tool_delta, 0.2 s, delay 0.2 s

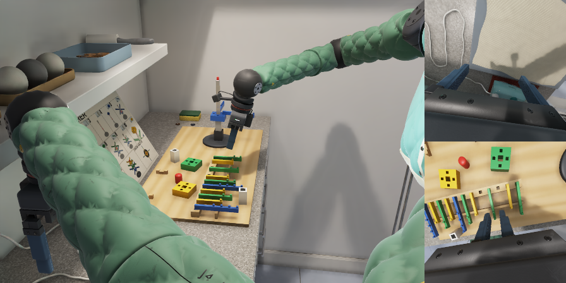R 50 513 1164, -25 97 3, 16 1 99, 20. L -251 398 523, 0 100 0, -14 0 -99, 110. Base. Camera 642, -1 40 92, 100 2 0

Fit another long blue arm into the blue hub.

R497400518500500500500 L500501500500500500500 B500500500
